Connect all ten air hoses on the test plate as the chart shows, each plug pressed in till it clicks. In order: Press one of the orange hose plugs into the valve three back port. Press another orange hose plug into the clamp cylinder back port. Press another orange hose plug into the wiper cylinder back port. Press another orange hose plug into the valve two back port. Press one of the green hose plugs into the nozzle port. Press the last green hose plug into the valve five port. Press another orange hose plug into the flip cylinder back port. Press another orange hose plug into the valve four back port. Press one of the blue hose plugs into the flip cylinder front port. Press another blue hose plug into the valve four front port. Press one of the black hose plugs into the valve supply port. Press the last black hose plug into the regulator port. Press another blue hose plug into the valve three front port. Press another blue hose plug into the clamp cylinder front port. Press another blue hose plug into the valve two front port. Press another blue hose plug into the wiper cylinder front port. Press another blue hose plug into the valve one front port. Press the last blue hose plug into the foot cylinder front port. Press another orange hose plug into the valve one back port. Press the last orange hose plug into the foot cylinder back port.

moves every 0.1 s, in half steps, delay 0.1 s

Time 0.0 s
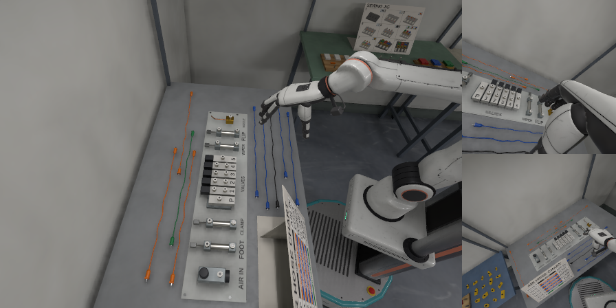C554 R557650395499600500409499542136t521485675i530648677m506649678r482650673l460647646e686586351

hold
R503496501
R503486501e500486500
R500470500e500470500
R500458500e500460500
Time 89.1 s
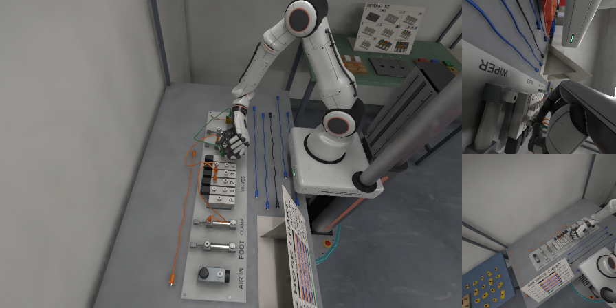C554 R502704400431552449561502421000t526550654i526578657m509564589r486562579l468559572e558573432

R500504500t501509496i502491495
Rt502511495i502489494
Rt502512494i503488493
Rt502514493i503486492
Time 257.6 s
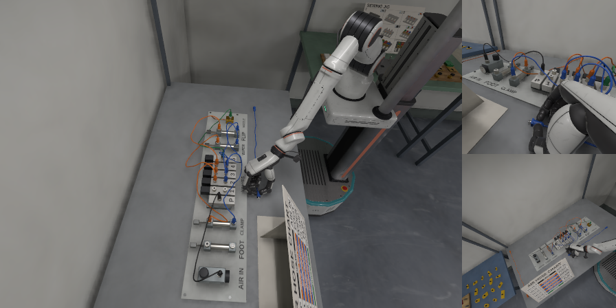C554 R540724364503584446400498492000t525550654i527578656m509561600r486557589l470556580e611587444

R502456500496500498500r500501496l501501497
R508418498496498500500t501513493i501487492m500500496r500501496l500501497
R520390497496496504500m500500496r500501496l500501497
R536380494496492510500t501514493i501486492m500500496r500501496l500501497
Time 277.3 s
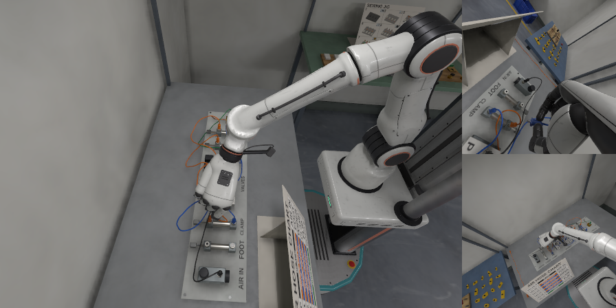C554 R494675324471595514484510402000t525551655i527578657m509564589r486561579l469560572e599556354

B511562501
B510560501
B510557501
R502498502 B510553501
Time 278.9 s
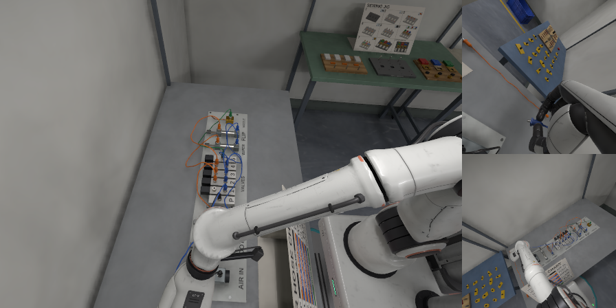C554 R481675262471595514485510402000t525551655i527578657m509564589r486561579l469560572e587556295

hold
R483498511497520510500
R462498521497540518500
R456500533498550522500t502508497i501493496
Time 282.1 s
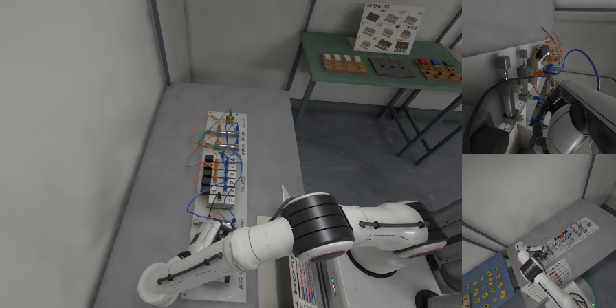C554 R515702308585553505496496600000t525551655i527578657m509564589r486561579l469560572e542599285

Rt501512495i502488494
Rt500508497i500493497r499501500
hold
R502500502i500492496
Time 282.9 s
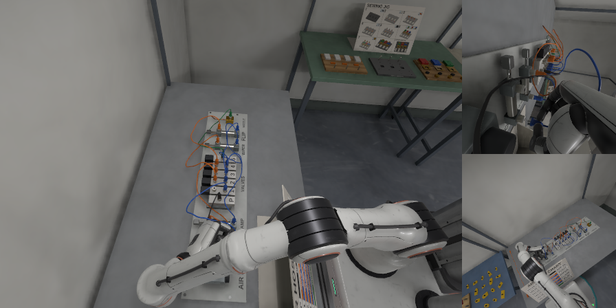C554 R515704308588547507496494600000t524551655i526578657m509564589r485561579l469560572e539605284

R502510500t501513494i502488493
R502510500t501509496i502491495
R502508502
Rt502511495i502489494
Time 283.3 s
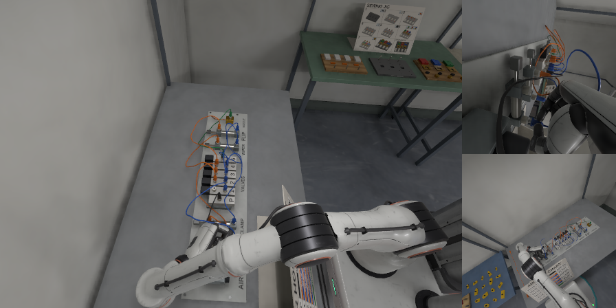C554 R515706308588547507496494600000t523551655i526578657m509564589r485561579l469560572e539606284

Rt503512494i502488493
Rt503514493i502486492
Rt504516492i504484491
R502504500504500500500t505524487i505477485m500500501r500500501l501499501
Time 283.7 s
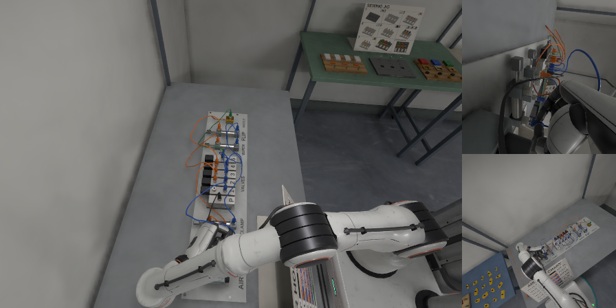C554 R514706308588547507496494600000t523551655i526578657m509564589r485561579l469560572e539606284

R502508498510500501500t505525486i504475483
R502512494i497476483
R502514498502500498500t507525486i503474482r500500499
R504516502m500500499
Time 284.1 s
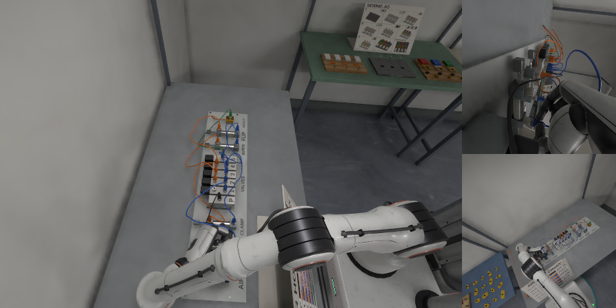C554 R514707308588547509496489599000t520553654i526579658m509564590r485561580l469559573e538609283

R504518502
R504514502
hold
hold
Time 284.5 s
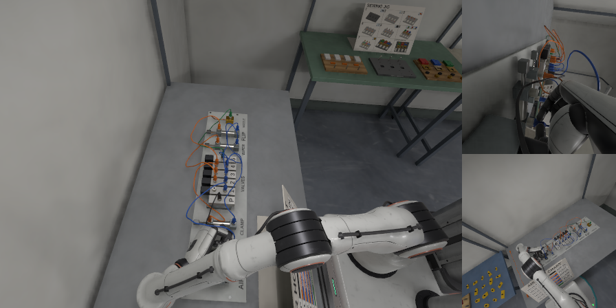C554 R514709308588546509496489599000t519553654i526580659m509564589r486561580l469559573e538610283

R504500502t508523488i505475483m500500501r500501500
R504494502t507513493i503485489m500498506r500498503l501498503
R502490500t505499499i500501496m500500510r500497509l501497508
R496488500t504493501i499508498m500499513l501498507
R484482499t503492501i499510499m500499506l500499505
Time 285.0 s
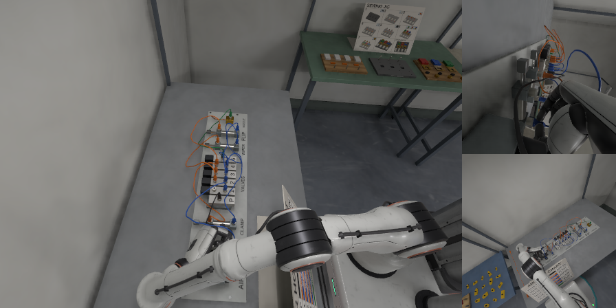C554 R514708308588546509496489599000t523552654i526581656m509563596r486558586l469556578e538610283

R474476498t501492501m500500503r500500503l500500502
R464464497t500497500i499503500m500500503r500500503l500500502
R462460497r500500503l501500502
R476474498500500500500t500501500i500499500r500500503l501500502
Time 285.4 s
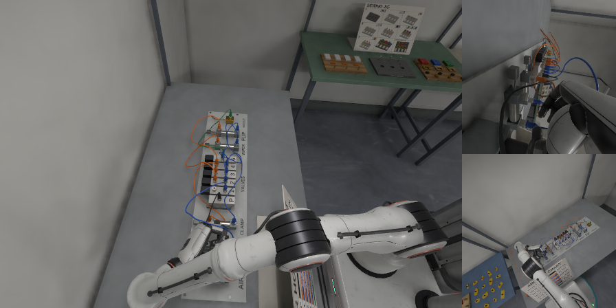C554 R507701307588546509496489599011t524544655i525589656m509562603r486558591l469556582e537611283

Rm499500502l501500502
Rr500499502l500500502
Ri500499500
hold
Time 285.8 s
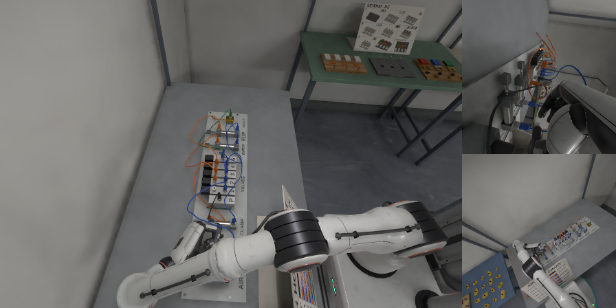C554 R505699307588546509496489599009t524545655i525589657m508562605r486557594l469556584e537612283

hold
R500464504502498502500t499494500i499505500
R492430505505496508500t499488500i499511500
R466422500512488525500
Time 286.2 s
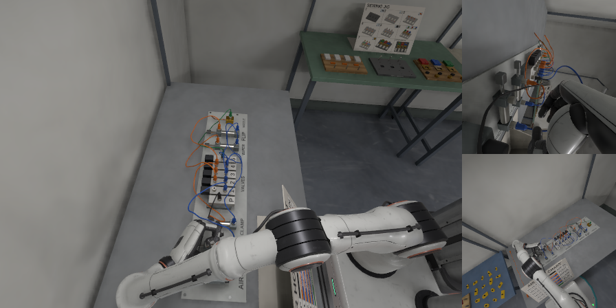C554 R504692307587549511495487599017t524540655i524594657m508562605r486557594l469556584e539607283

R439438490517480541500
R416454470516476551500
R405470451514476555500
R400480435508478557500
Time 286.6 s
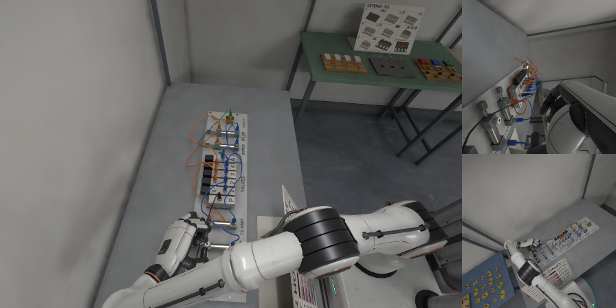C554 R485683302562573530487472595026t523533655i524600657m508562605r486557594l469556584e544599276

R405488427502478556500
R405494421498480556500
R410500415494482554500
R414506410490484551500
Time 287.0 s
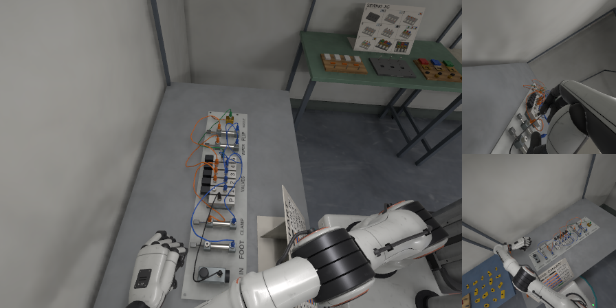C554 R462683285524590537486466593027t523533655i524600657m508562605r486557594l469556584e546601268

R420508406487486549500
R425512402485488547500
R429514399481488547500
R435520397479488545500
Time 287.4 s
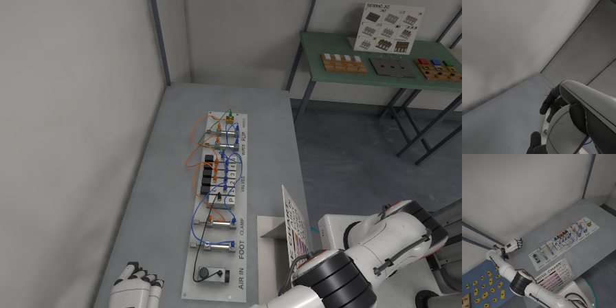C554 R443686264490595529489470595027t523533655i524600657m508562605r486557594l469556584e547607260

R439524393477490542500
R446532390473490540500
R452540388471490538500
R462550391472492534500
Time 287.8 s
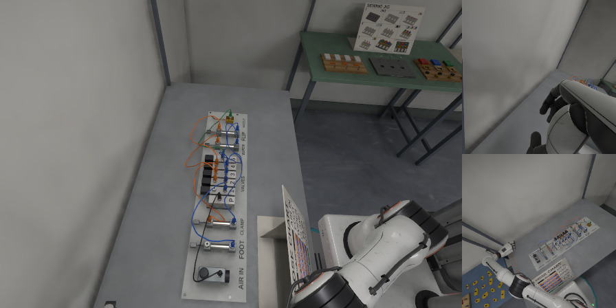C554 R430693239462592511490484598027t523533655i524600657m508562605r486557594l469556584e548616253

R471560398472492530500
R484568417476494522500
R496574440481496515500
R500570468487496509500
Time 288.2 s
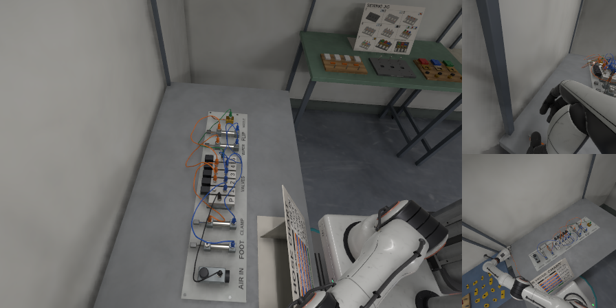C554 R425708220447585496489497599027t523533655i524600657m508562605r486557594l469556584e548630247

R501554488
R502528498496498502500
R502508500
hold
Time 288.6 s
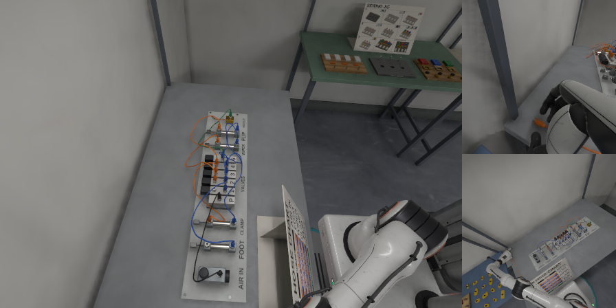C554 R424715218445583493488500599027t523533655i524600657m508562605r486557594l469556584e548633247

hold
R501512516t501508500i500495500
R498526530
R498530528i500495500
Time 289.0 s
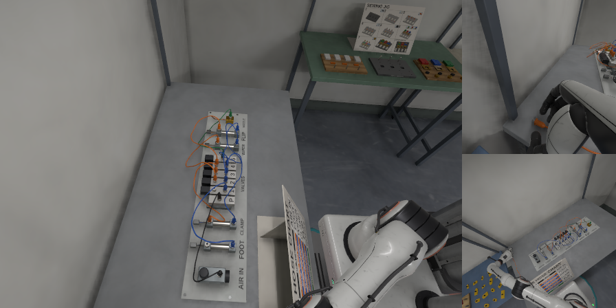C554 R424719221446584493487500599019t524539655i524596657m508562605r486557594l469556584e548632248

R501520516i501494500
R503516508
R502516504i501494500
R502514502t500501500i500494500
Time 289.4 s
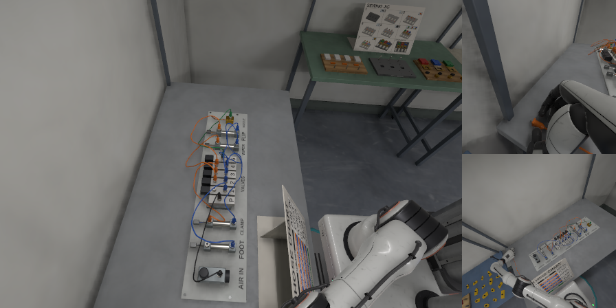C554 R424724223446584493487500599014t524541655i525591657m508562605r486557594l469556584e547634249

R502508500t500502500i500494500
R504504500t500503500i500495500
Rt500504500i501495500
Ri501495500
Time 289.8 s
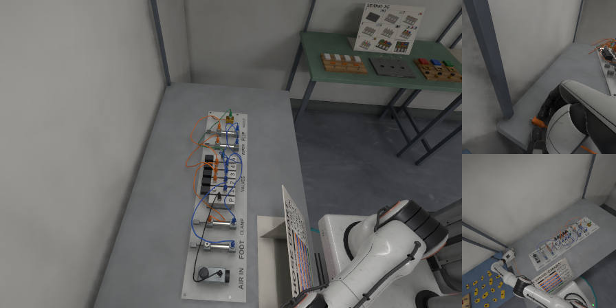C554 R424724223445583493487500599008t525544655i525585657m508562605r486557594l469556584e547635249

Rt499504500i500495500
Rt499504500i500495500
Rt499504500i500495500
Rt499504500i500495500
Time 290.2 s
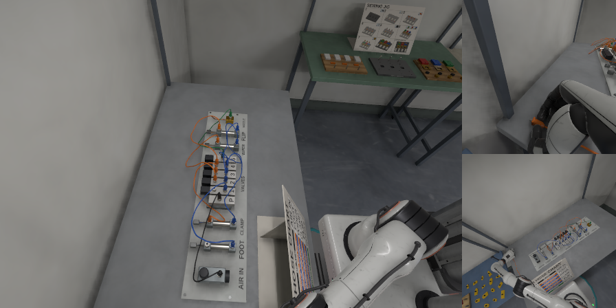C554 R424724223445583493487501599002t525548655i526580657m508562605r486557594l469556584e547635249

Rt499502499i500497498
Rt500507496i501493495m500500496r500501496l501500497
Rt501513494i503488492m500500495r500500496l501501496
R504496504t501513494i503487493r500500496
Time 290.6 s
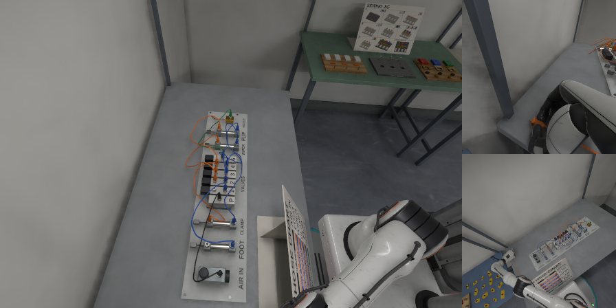C554 R424725223445584493487501599000t525550653i526578655m509562602r486557591l470556582e547636249

R504466506t501514495i502487494m500500496r500500496l501501496
R501430510502500500500t501512496i501489495m500500496r500500496
R498398526504502498500t502510496i501491495m501500496r500501496l501501497
R499388548504504496500t503511495i502489494m500500496r500501496l500501497
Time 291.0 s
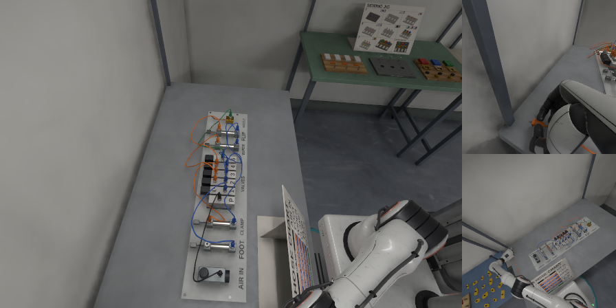C554 R424712225446584494488499599000t524550654i526577656m509562597r486557586l470557578e547624250

R496384564504504496500t503513494i502488493m500500496r500501496l500501497
R495388574504506496500t503514494i503487493m500500496r500501496l500501497
R492396580506506496500t503515494i503486493m500500496r499501496l500501497
R490402586506506498500m500501497r499501497
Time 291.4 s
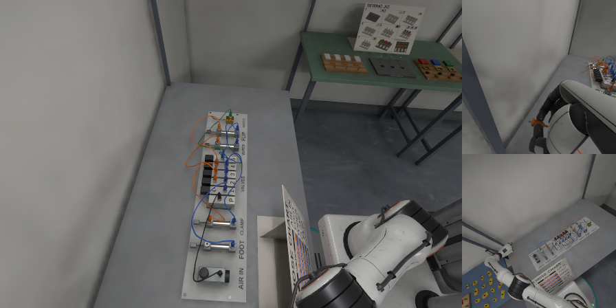C554 R422688241448585498491496599000t524550654i528577656m509562592r486559581l469559574e549606258

R489402593506508498500
R491408594504508498500t503515493m500502498r500502499l500500499
R491410598504510500500
R493416598506510500500
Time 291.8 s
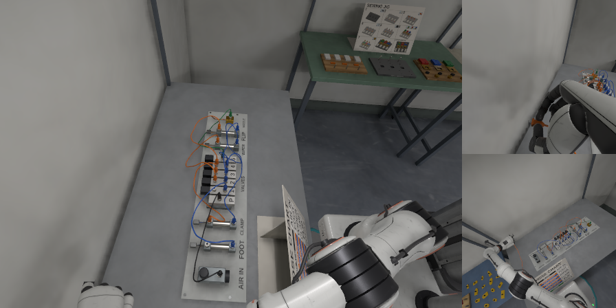C554 R420668262448585504496493600000t524550655i528577657m509564589r486560580l469559572e551593267

R493418600506510498500
R493418606506510498500
R495424606506510498500
R494426608506510500500
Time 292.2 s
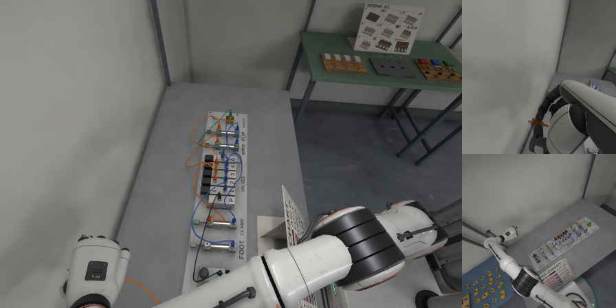C554 R419651284450586511503489599000t524550655i528577657m509564589r486560580l469559572e552587276

R496426610506510500500
R500432608506510498500t503514494i500487493r499501499
R502434612506512496500t504515493i501486492
R506438615506512496500
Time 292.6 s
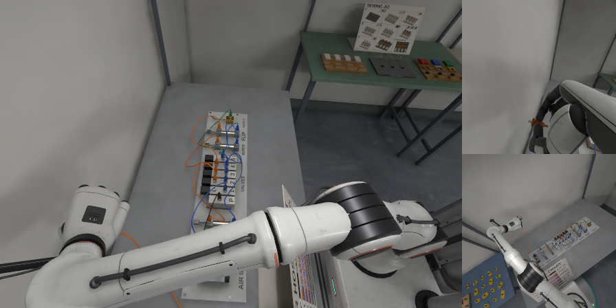C554 R418636309452586518510485598000t524550655i526577657m509564589r485561579l469559572e551584285

R510444615506510494500t504514493i502488493
R518448616507510492500t503515493i500486492
R526454618509510489500
R536462619509508481500
